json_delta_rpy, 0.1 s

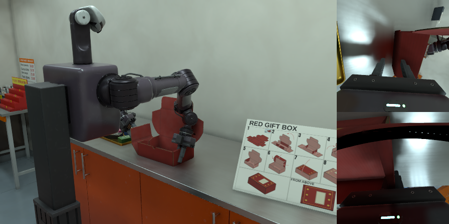R 472 -99 26, -44 -2 -90, 6 -100 -1, 9. L 488 232 73, 4 -77 -64, 4 -64 77, 45. Base. Camera -594 -1089 620, 69 68 -24, 70 -72 -2

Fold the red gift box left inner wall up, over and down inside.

{"right": {"grip": 0.00}, "left": {"position": {"x": 0.6, "y": -10.3, "z": -3.3}}}
